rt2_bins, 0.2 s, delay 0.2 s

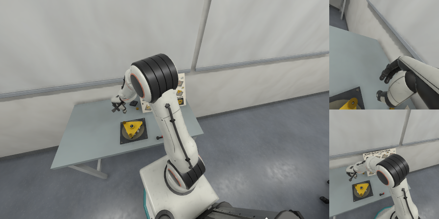R 667 164 115, 8 -1 -100, 90 44 7, 35, tips 21 39 176, 34 94 178, 9 95 178, -14 57 94, -30 56 84. Camera 10 121 804, 56 -30 -77, -47 -88 0

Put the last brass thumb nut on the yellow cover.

0 151 112 127 128 122 93 191 128 128 128 128 128 128 128 128 128 128 128 128 128 128 128
